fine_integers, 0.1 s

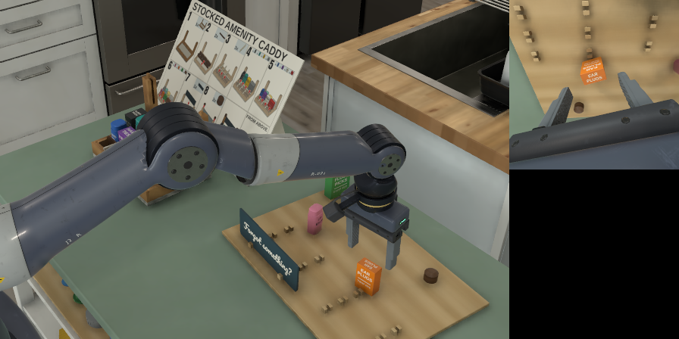R 721 -185 101, 9 1 -100, -12 99 0, 72. Base. Camera -37 -793 963, 51 63 -59, 78 -63 0
72095,-18500,10094,-1847,30457,68,7166,0,0,0

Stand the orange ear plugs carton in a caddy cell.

72053,-18519,7905,-1846,30458,73,5266,-1,9,-1
